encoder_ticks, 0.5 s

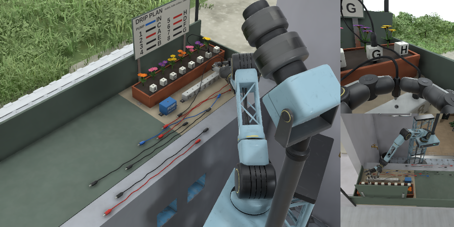R joints 62 61 -7 81 -22 -50 109, 552 -917 1001, 65 -75 -10, -76 -65 0, 6, tips 0 -16 157, 30 107 171, 0 13 160, -30 94 176. Torso joints 517. Camera -88 957 2276, 36 -67 -65, -88 -47 0
2750,2739,1967,2974,1799,1482,3290,6,0,-16,157,30,107,171,0,13,160,-30,94,176,517

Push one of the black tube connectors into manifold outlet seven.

2751,2741,1967,2976,1801,1478,3289,0,0,0,147,30,107,171,0,-14,142,-30,94,176,517
